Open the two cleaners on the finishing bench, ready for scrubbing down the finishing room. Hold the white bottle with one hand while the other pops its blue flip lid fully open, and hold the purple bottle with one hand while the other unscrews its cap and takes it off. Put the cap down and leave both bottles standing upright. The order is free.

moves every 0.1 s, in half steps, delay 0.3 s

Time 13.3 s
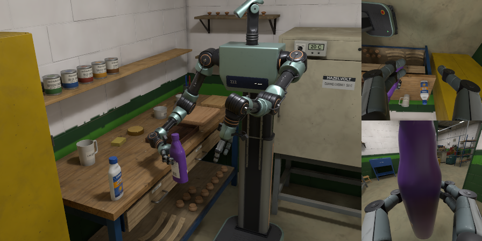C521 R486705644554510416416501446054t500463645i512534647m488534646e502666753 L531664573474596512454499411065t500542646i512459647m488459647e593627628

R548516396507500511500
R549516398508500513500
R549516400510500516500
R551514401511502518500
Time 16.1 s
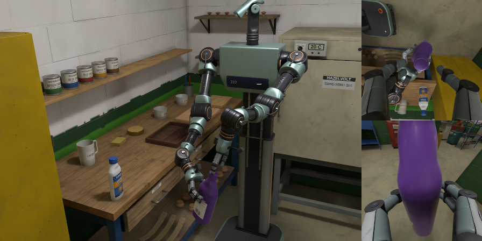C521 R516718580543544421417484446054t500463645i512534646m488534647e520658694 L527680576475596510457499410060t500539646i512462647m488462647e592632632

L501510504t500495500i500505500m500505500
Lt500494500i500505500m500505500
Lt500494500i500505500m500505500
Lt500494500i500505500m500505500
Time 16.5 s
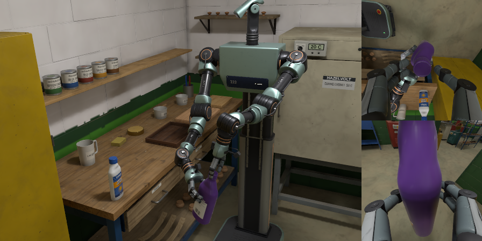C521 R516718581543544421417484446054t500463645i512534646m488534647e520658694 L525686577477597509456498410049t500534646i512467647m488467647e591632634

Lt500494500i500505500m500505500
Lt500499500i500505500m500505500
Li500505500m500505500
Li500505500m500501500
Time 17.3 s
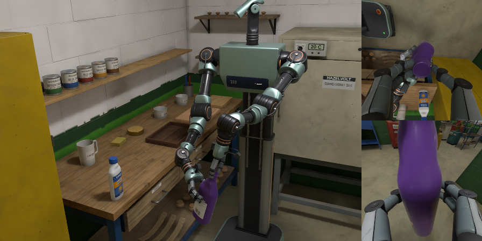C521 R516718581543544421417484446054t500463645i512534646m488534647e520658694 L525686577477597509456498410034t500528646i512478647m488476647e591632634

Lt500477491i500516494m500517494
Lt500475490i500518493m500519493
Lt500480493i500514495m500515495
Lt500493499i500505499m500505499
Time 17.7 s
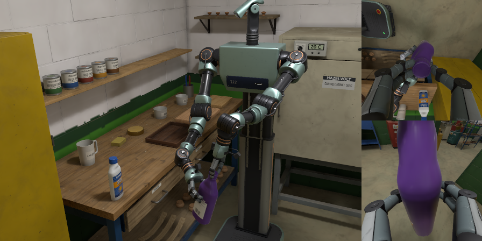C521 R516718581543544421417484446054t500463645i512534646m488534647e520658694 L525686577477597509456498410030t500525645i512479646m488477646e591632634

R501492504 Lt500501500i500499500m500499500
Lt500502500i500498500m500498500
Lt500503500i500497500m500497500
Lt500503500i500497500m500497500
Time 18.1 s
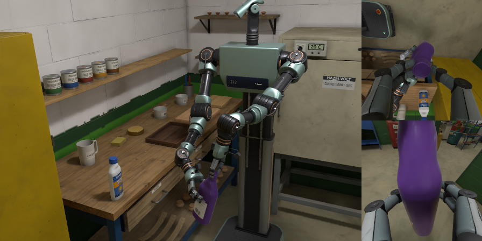C521 R516718581543544421417484446054t500463645i512534646m488534647e520658694 L525686577477597509456498410031t500526646i512479647m488477647e591632634

Li500497500
Li500497500m500498500
Lt500499500i500497500
L502496507t500499500m500499500
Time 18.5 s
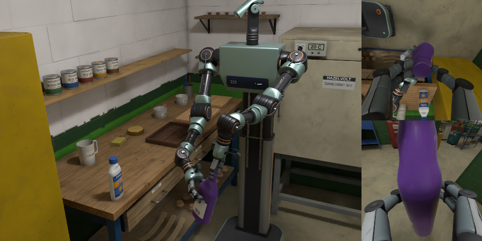C521 R516718581543544421417484446054t500463645i512534646m488534647e520658694 L525686577477597509456498410038t500529646i512475647m488473647e591632634

L500494506i500498500
hold
L503496505
hold
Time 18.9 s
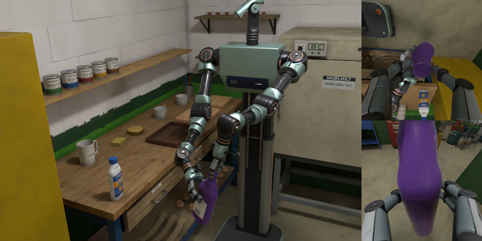C521 R516718581543544421417484446054t500463645i512534646m488534647e520658694 L525686577477597509456498410040t500529646i512472647m488472647e591632634

hold
Lt500495500i500504500m500505500
Lt500494500i500505500
Li500505500m500505500
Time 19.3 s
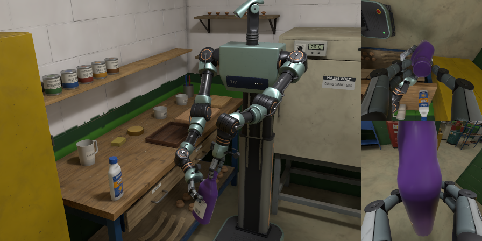C521 R516718581543544421417484446054t500463645i512534646m488534647e520658694 L525686578477597509456498410040t500529646i512472647m488472647e590632634

Lt500501500i500505500m500505500
Li500502500m500501500
Lt500485495i500509497m500510497
Lt500471489i500517494m500518494
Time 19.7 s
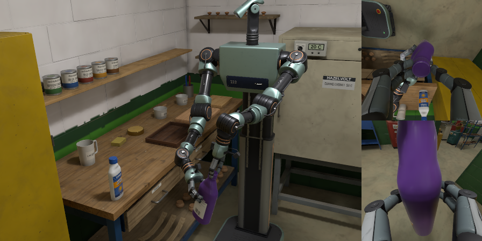C521 R516718581543544421417484446054t500463645i512534646m488534647e520658694 L525686578477597509456498410034t500526646i512475647m488475647e590632634

Lt500463482i500524490m500525490
Lt500466483i500524490m500526489
Lt500466483i500525490
Lt500467484m500527489
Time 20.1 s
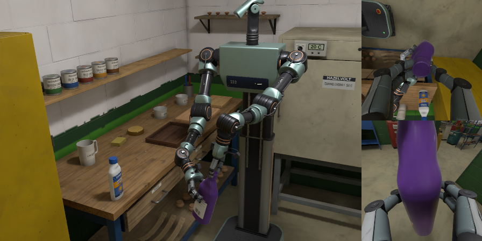C521 R516718581543544421417484446054t500463645i512534646m488534647e520658694 L525686578477597509456498410030t500524645i512477646m488477647e590632634

hold
hold
L503496503502486501500
L505496504507470498500
L504496506509456497500
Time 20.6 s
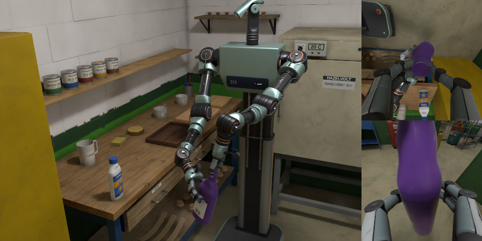C521 R516718581543544421417484446054t500462645i512534646m488534647e520658694 L525686578477597509456498410029t500524645i512477646m488477647e590632634

L504494506512446495500
L504496506516432495500
L505496504519416493500
Rm500469490 L505496504521406492500
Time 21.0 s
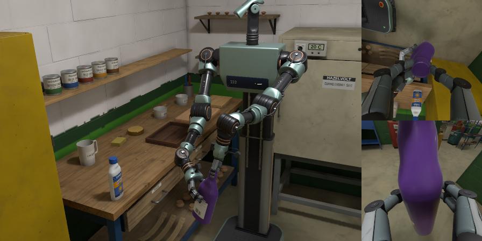C521 R516718581544544422418484445054t500463645i512534647m488535647e520658694 L525686577477597509472502404030t500524645i512478646m488476647e590632634

R501494504498504499500 L504494506521408492500
R503494505 L504494506514438494500t500469486i500521492m500527490
L504496506507474498500t500475490i500516494m500522492
Lt500476491i500515495m500521493
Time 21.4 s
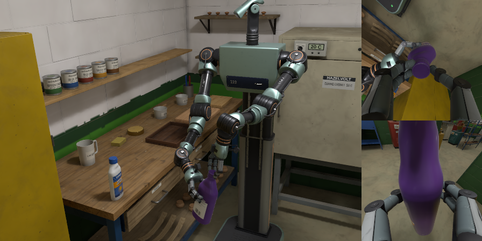C521 R516718581544545422418484445054t500464645i512534647m488535647e520658694 L525686578476597508525515404029t500523645i512479646m488476647e591633634

hold
L503494503500496500500t500478492i500514496m500519494
L503494503505474497500t500480493i500512496m500517495
L503494505512446495500t500486495i500508497m500513496
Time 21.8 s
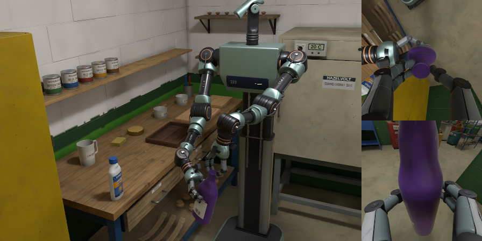C521 R516718581543544421417484446054t500463645i512534647m488535647e520658694 L525686578476597509551520416029t500524645i512479646m488476647e591633634

L504494508520418492500t500492498i500503499m500508498
L502494507524398491500i500504499m500509498
L502494507526388490500t500489497i500506498m500511497
L501494504528386490500i500507498m500512496
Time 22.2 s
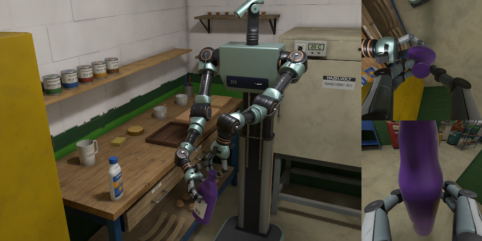C521 R516718581543544421417484446054t500463645i512534647m488535647e520658694 L525686578476597508565522428030t500524645i512478646m488476647e591633634

L501494504526390491500
L501494504526388491500m500512497
L501494504528386490500m500511497
L501494503528390490500t500487496i500508498m500513497
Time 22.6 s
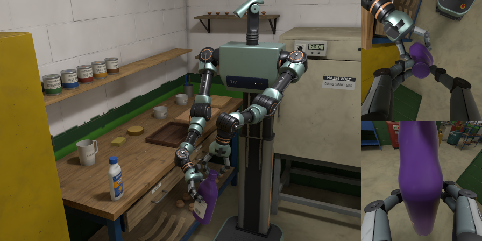C521 R516718581543544421417484446054t500463645i512534647m488535647e520658694 L524686578477597509597524496031t500524646i512478646m488475647e590633635

L503494503526390491500t500488496i500506498m500511497
L503494503526388491500
L503494503526388490500t500489497
L502494501526388490500
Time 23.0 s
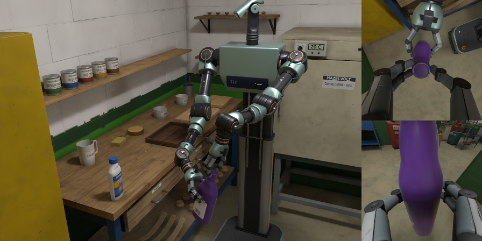C521 R516718581543544421417484446054t500463645i512534647m488535647e520658694 L524686578477597509570510570031t500524646i512478646m488475647e590632634

L504494501526388490500t500487496i500508498m500513496
L504496501528386492500t500485495i500509498m500514496
L506494502526388491500t500484494i500510497m500515495
L506496502526386490500m500515496
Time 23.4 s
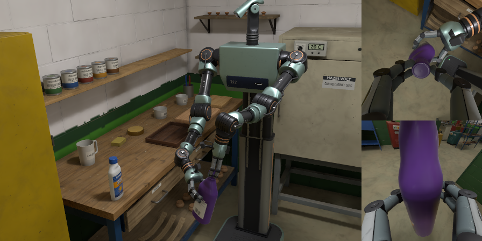C521 R516718581543544421417484446054t500463645i512534647m488535647e520658694 L524685578477597508500491600031t500525646i512478646m488475647e590631634

L506494502528386490500t500486496i500508498m500513497
L506496502528386492500t500488496i500506498m500512497
L508496502526388491500t500486496i500508498m500513496
L507496504526386490500t500488496i500506498m500512496
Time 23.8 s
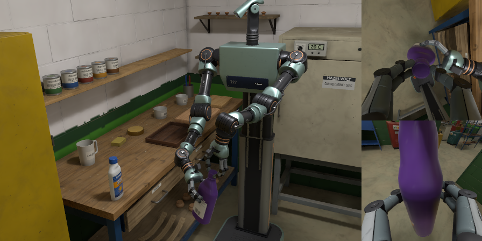C521 R516718581543544421417484446054t500463645i512534647m488535647e520658694 L524685577477597508428477566030t500524645i512478646m488476647e590631633

L507496504526388490500t500487496i500508498m500513496
L506496506526394491500t500485495m500514496
L509490505516432495500i500509497
L509486505507472498500
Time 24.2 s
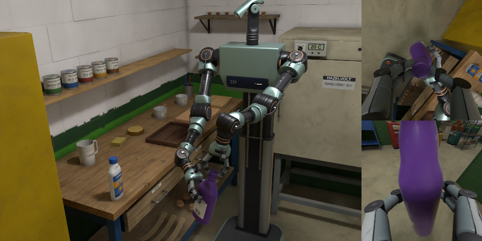C521 R516718581543544421417484446054t500463645i512534647m488535647e520658694 L524685576477597508403477490031t500524646i512478646m488475647e590631633

L507486504t500487496i500507498m500513497
Lt500489497i500505499m500511497
hold
hold
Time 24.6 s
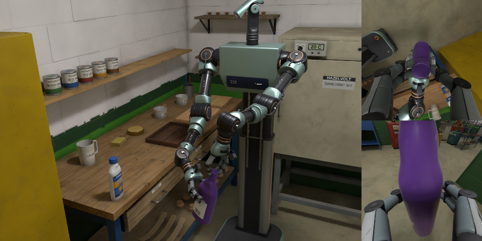C521 R516718581543544421417484446054t500463645i512534647m488535647e520658694 L525684576476597508420486441030t500524646i512478646m488475647e591632633

L508482502
L510466503502502501500
L508452509510506509500
R500492506 L500444519521510519500
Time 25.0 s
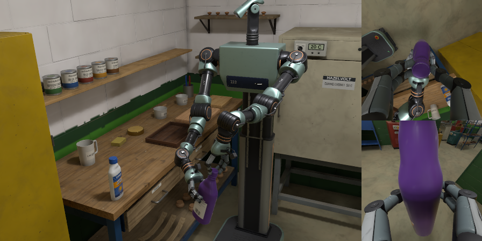C521 R516718581543544421417484446054t500463645i512534647m488535647e520658694 L525684576476597508420486441031t500524646i512478646m488475647e591632633

R490490524497498497500 L483440539535512528500
R477486545495496490500 L467440557545514536500
R458484573492496485500 L454438571547514538500t500488496i500507498m500512496
R448478590491496482500 L450440578545514537500t500486496i500508498m500513496
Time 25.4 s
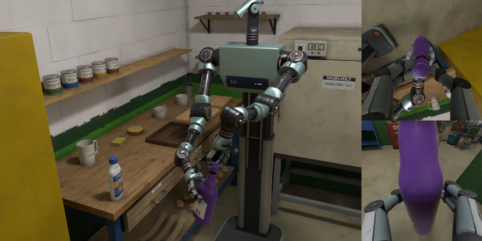C521 R516718581543544421417484446054t500463645i512534647m488535647e520658694 L525675578471594516419485443031t500524646i512478646m488475647e592631631

R444476604488494484500 L450446578540514534500i500509497m500514496
R447472605488494484500 L456450572536512531500t500485495
R447472607490496486500 L467460559527510526500
R451470606492498487500 L480470542521506519500
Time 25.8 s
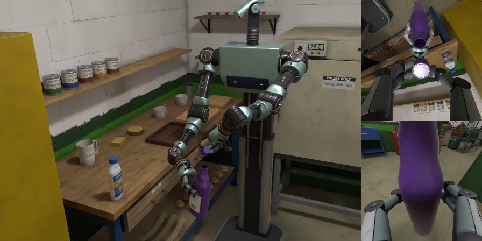C521 R509716593549536420417490445054t500463645i512534647m488535647e516664705 L516663591453575547418482446031t500524646i512478646m488475647e593626627

R453470607490498491500 L494484525t500488496i500506498m500512496
R456468605490498491500 L502492513505500504500t500490497i500505499m500511497
R455470607492498493500 L506496506501500503500
R458468606494500494500 Lt500489497
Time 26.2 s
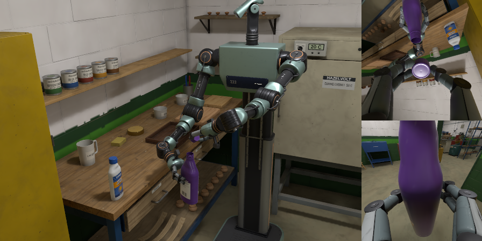C521 R497711615554525420418494443054t500463645i512534647m488535647e509668723 L508655602445554564418478448030t500524646i512478646m488475647e591622627

R459468607 Li500506498
R459470607497502497500
R461470607497502497500
R464472606497502497500
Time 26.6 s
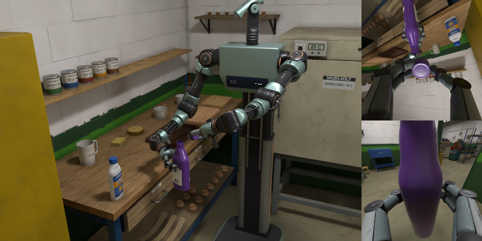C521 R488706637556518419418495443054t500463645i512534647m488535647e503667743 L507654603444552565418477448031t500524646i512478646m488475647e591623627

R465474609499504497500
R465476610501506498500
R466480611503508499500
R468484614503508499500
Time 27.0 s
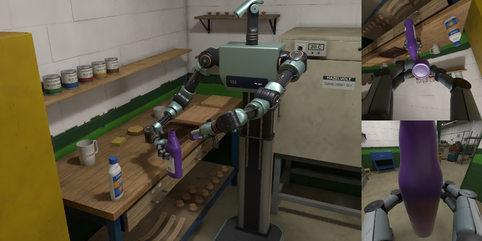C521 R479701659555516418417496444054t500463645i512534647m488535647e495660763 L507654603444552565418477448031t500525646i512478646m488475647e591623627

R470490614503512499500
R472494613503516499500
R476502614504520499500
R477510617506524500500
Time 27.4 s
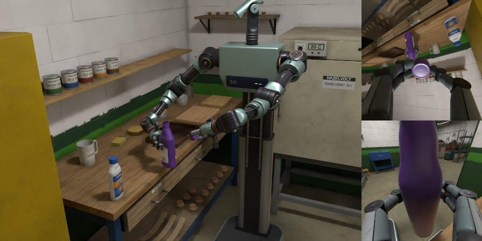C521 R471698682551518416414498448054t500463645i512534647m488535647e488645780 L507654603444552565418477448031t500525646i512478646m488475647e591623627

R480516613510528503500
R482522608511530504500
R489528580508524502500
R493534554506518502500
